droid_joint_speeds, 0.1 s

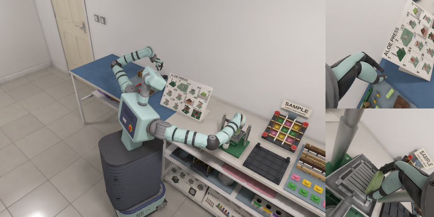R joints 79 77 -57 76 110 -67 17, 659 -376 125, 0 0 -100, 95 32 0, 67, tips 12 0 105, 20 79 106, 5 80 105. L joints 103 115 -60 112 132 -90 48, 454 399 313, 0 0 -100, -100 9 0, 1, tips 13 -29 104, 13 -49 105, 6 -37 62. Torso joints 156. Base. Camera -464 -1109 1240, 43 67 -61, 85 -52 3

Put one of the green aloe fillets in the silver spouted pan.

[-0.09, -0.04, 0.00, -0.04, -0.05, 0.10, -0.07, 0.35, 0.000, 0.000, 0.000, 0.000, 0.000, 0.000, 0.000, 0.000, 0.000, 0.00, 0.00, 0.00, 0.00, 0.00, 0.00, 0.00, 0.99, 0.000, 0.000, 0.000, 0.000, 0.000, 0.000, 0.000, 0.000, 0.000, 0.000, 0.000, 0.000, 0.00]
